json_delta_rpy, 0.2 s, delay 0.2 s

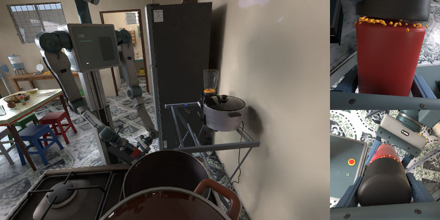R 383 -68 756, 1 53 -85, 95 27 18, 73. L 382 -23 656, -24 -77 -59, -97 22 11, 74. Camera 1173 -497 1422, -63 65 -42, 74 67 -6

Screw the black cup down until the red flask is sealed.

{"right": {"position": {"x": -0.4, "y": -0.2, "z": -0.1}, "rotation": {"roll": 0.1, "pitch": 2.0, "yaw": -3.2}, "grip": 0.57}, "left": {"position": {"x": 0.4, "y": -0.1, "z": 0.3}, "rotation": {"roll": 0.4, "pitch": -0.3, "yaw": 0.1}, "grip": 0.58}}
